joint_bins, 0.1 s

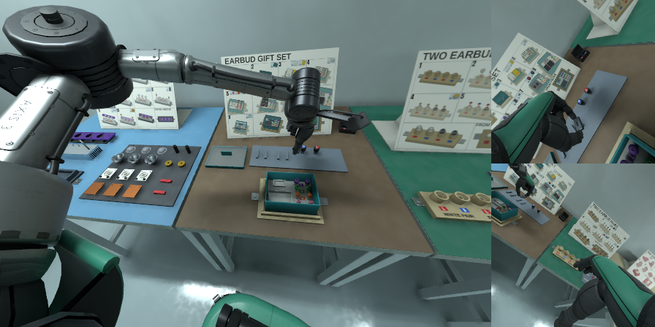R joints 92 135 -57 132 120 -67 -10, 302 -422 235, 0 0 -100, 98 21 0, 96, tips 15 -12 123, 21 106 124, 4 106 125, -13 107 122, -28 104 102. L joints 122 28 -112 103 68 -66 70, 565 45 96, -1 14 -99, -99 16 3, 13, tips 15 -27 125, 15 -66 125, 7 -44 69, -10 -41 61, -21 -40 55. Torso joints 180. Base. Camera 171 32 424, 62 30 -72, 36 -93 -8

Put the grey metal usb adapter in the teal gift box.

128 128 128 128 128 128 128 255 128 128 128 128 128 128 128 128 128 128 128 128 128 128 128 128 134 129 132 131 134 113 0 128 128 128 128 128 128 128 128 128 128 128 128 128 128 128 128 128 128 128
